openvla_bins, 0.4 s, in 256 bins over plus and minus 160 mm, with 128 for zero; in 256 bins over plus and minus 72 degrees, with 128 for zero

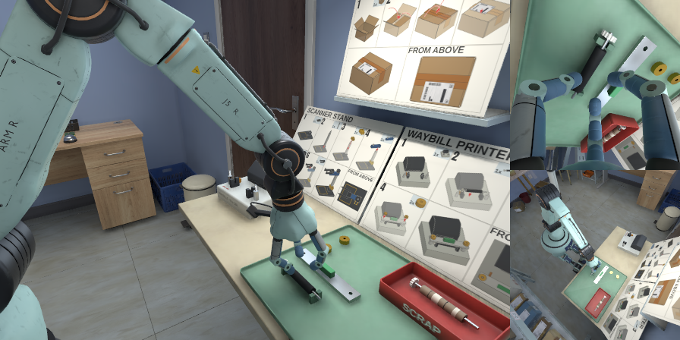R 96 190 640, 22 86 45, 84 -41 36, 38, tips 0 -27 146, 23 13 147, -23 13 147. Base. Camera 488, -5 -93 -37

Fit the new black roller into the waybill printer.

128 130 129 128 128 128 68 128 128 128 128 128 128 128 128 128 128 128 128
